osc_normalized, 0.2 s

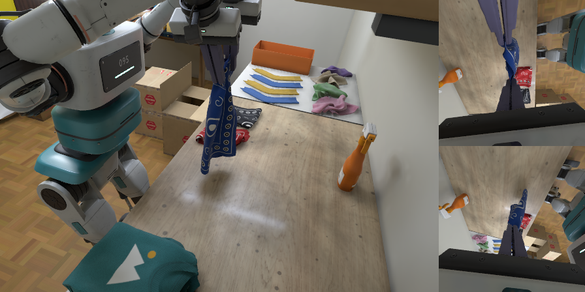R 455 -86 1212, 11 48 -87, -99 1 -12, 3. L 457 28 1205, 4 17 -99, -100 0 -4, 2. Base. Camera 616 -699 1466, -18 79 -58, 96 28 9

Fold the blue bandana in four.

[0.036, -0.004, -0.004, -0.001, -0.035, 0.098, 0.96, -0.004, -0.005, 0.002, 0.006, 0.014, 0.101, 0.98, 0.000, 0.000, 0.000]
